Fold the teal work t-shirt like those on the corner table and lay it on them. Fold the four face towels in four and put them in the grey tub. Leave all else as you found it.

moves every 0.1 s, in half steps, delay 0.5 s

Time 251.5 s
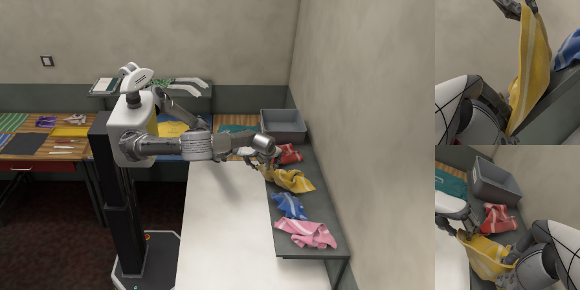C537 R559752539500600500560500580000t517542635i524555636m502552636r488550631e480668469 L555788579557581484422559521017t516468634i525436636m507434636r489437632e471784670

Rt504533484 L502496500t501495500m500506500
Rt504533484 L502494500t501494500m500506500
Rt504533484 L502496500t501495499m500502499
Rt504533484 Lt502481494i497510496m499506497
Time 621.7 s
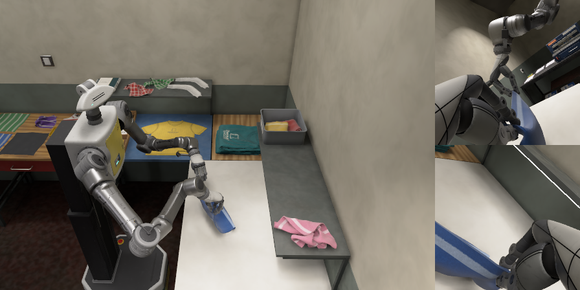C537 R493818531495600498594505534000t517541635i526554636m504553636r489551632e427766446 L474818584521582447470557576000t518455634i528442637m507442636r489446629e384818668

R475518492497500508500t504534484 L473518492t504468484e475508488
R488508497t504534484 L488508497t504468484
Rt504534484 Lt504468484
Rt504534484 Lt504468484
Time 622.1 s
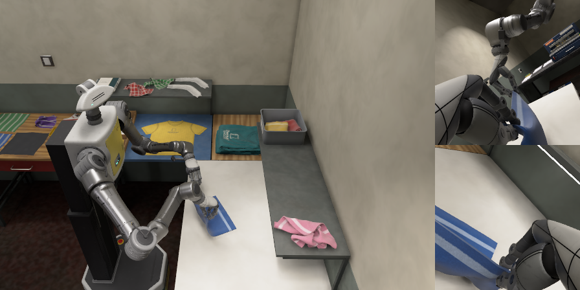C537 R486825529489599496593512533000t517541635i526554636m504553636r489551632e424768444 L467824581521582447469557576000t518455634i528442637m507442636r489446629e377820667

Rt504534484 Lt504468484
Rt504534484 Lt504468484
Rt504534484 Lt504468484
R500496500t504534484 Lt504468484
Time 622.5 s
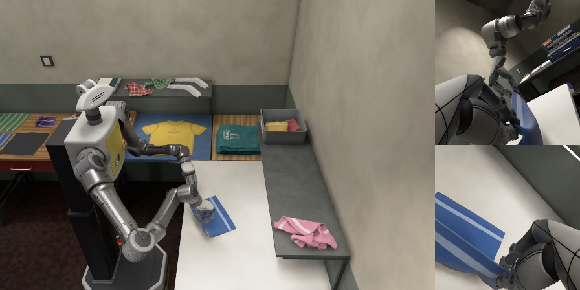C537 R481829527483598494593517533000t517541635i526554636m504553636r489551632e423769443 L462828579521582447470557576000t518455634i528442637m507442636r489446629e371821665

Rt504534484 Lt504468484
Rt504534484 Lt504468484
Rt504534484 Lt504468484
Rt504534484 Lt504468484
Rt504534484 Lt504468484
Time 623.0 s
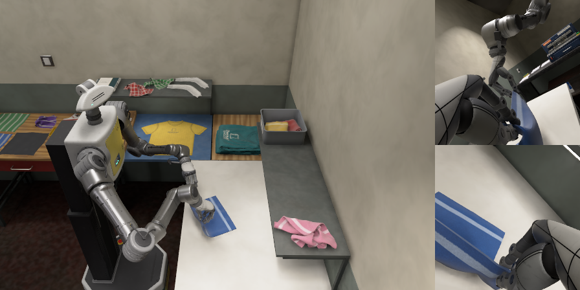C537 R481829527483598494593518533000t517541635i526554636m504553636r489551632e423769443 L462828579521582447470557576000t518455634i528442637m507442636r489446629e371821665

R500502502t504534484 L498502502t504468484
R509508507496496504500t504534484 L502510506500498498500t504468484
R515516513495492508500t504534484 L507518510t504468484
R519520517497492508500t504534484 L509522509500498500500t504468484
R519520515497492508500t504534484 L509522509500496500500t504468484
R517518513497490510500t504534484 L507522510t504468484
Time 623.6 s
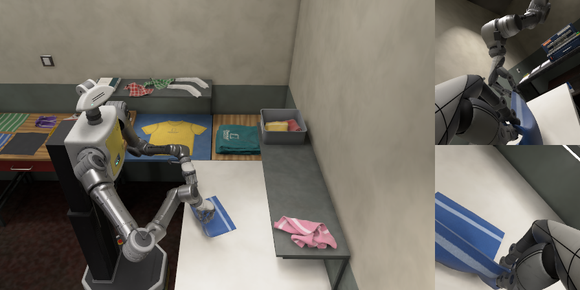C537 R481828527483598494593517533000t517541635i526554636m504553636r489551632e423768443 L462828579521582447470557576000t518455634i528442637m507442636r489446629e371821665

R519518513495492510500t504534484 L509522511500496500500t504469484
R527518518495496508500t504534484 L517520515t504469484
R534520522496498506500t504534484 L525520516500498500500t504468484
R536520522496500506500t504534484 L530520520500496500500t504469484
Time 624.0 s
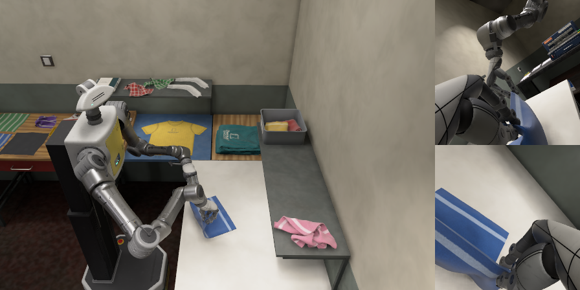C537 R485832529478597491590524537000t517541635i526554636m504553636r489551632e427769447 L464832581522582447469557576000t518455634i528442637m507442636r489446629e371821666

R536520522496500506500t504534484 L530520520t504469484
R534518522497500508500t504534484e534498550 L529518518502496500500t504469484
R534518522496500506500t504534484e534496552 L529518518502496498500t504469484
R535520520496500504500t504534484 L527520516500496500500t504469484
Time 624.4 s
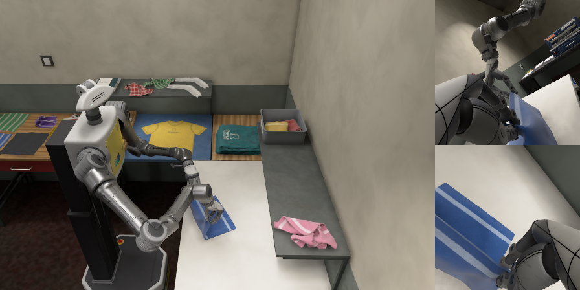C537 R490837532472595486586532540000t517541635i526554636m504553636r489551632e433769454 L467837583523582447467557575000t518455634i528442637m507442636r489446629e371821666

R533522518496500504500t504534484 L529522516500494500500t504469484
R533522516496500504500t504534484 L529522516500492500500t504469484e517502487
R533522516498500504500t504534484 L529522516t504469484e517502487
R533522516498500504500t504534484 L529522516502494500500t504469484e519500491
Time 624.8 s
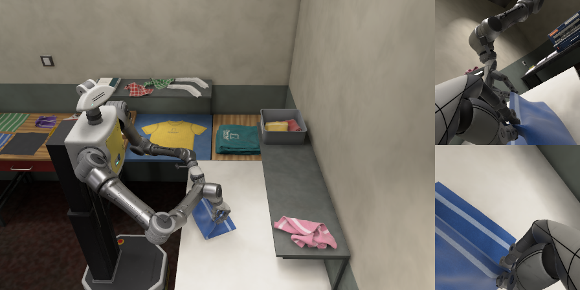C537 R498842537465592484583538540000t517541635i526554636m504552636r489551632e440769464 L474842587524582448465557574000t518455634i528442637m507442636r489446629e375820667

R531522516498500502500t504534484 L529522514502492500500t504469484
R527520514498500502500t504534484 L525522512t504469484
R521520513t504534484 L519520511500496498500t504469484
R519520511498500500500t504534484 L519520509t504469484
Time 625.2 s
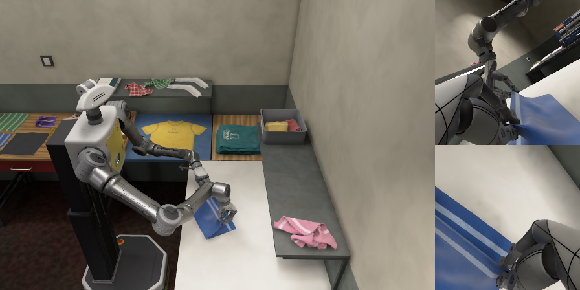C537 R506847540461590481581543539000t517541635i526554636m504552636r489551632e445770474 L481847591526582449462557572000t518455634i528442637m507442636r489446629e378820666

R519520509498500500500t504534484 L519520509500498500500t504469484
R521520509498500502500t504534484 L519520511500498500500t504469484
R521520511498500502500t504534484 L517520511502496500500t504469484
R519520511498500502500t504534484 L517520509t504469484
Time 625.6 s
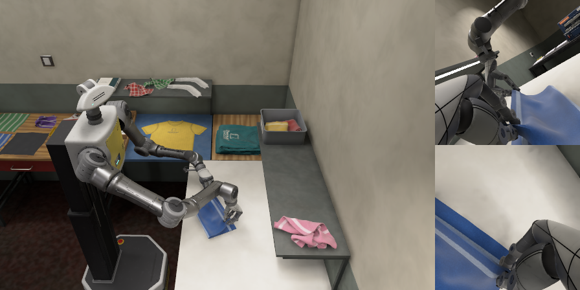C537 R513852544458588480580547538000t517541635i526554636m504552636r489551632e449771486 L488852594528582450459557571000t518455634i528442637m507442636r489446629e382820664

R517518509t504534484 L517518509500498500500t504469484
R510508505t504534484 L508510505t504469484
Rt504534484 Lt504469484
Rt504534484 Lt504469484
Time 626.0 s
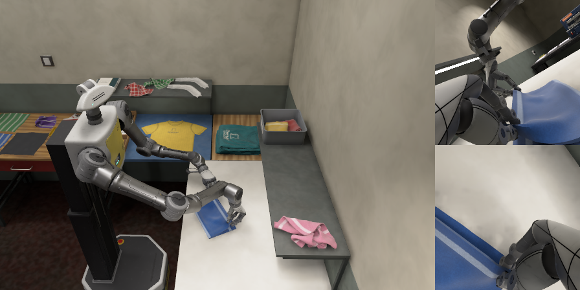C537 R517857546456587479579549538000t517541635i526554636m504552636r489551631e451772496 L492857596529582450458558570000t518455634i528442637m507442636r489446629e386819663

R496498496t504534484 Lt504469484
Rt504534484 Lt504469484
Rt504534484 Lt504469484
Rt504534484 Lt504469484
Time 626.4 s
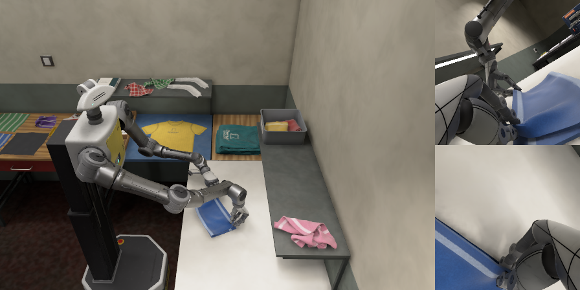C537 R521861548455587479578550537000t517541635i526554636m504552636r489551631e452773507 L495861598529582450457558570000t518455634i528442637m507442636r489446629e388819662

R496496496t504534484 L500498498t504469484
Rt504534484 Lt504469484
R496498496t504534484 Lt504469484
Rt504534484 Lt504469484
Rt504534484 Lt504469484
